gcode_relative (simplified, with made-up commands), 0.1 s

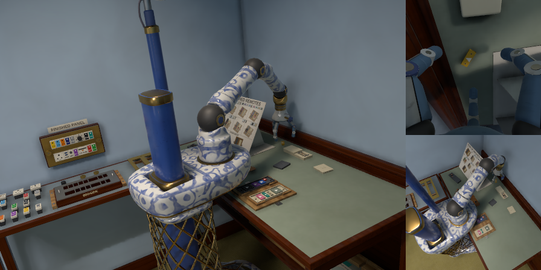R 613 181 57, -2 2 -100, -74 67 3, 103, tips 0 -63 147, 49 29 147, -50 29 147. Base. Camera -659 -1121 760, 48 81 -34, 83 -55 -13

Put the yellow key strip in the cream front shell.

G91 G1 X0.7 Y1.1 Z-1.1 A0.0 B0.0 C0.0 S84.1
M100 (thumb) 0.0 2.6 0.3
M100 (index) -1.8 -1.6 0.2
M100 (middle) 2.7 -1.6 0.3
